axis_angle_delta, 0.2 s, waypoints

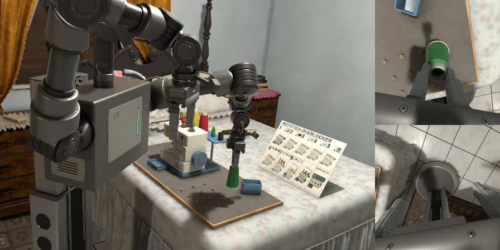R 373 -112 1222, 0 0 -100, 0 -100 0, 110. L 412 501 888, 0 0 -100, 42 -91 0, 25. Base. Camera 682 -980 1529, -31 90 -30, 94 34 7

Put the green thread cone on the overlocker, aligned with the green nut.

right position: 0.0 0.1 0.0
left position: -1.8 3.0 4.2; rotation: -0.78 0.60 0.17 0.2; gripper: 0.0
base: 0.0 0.0 0.0
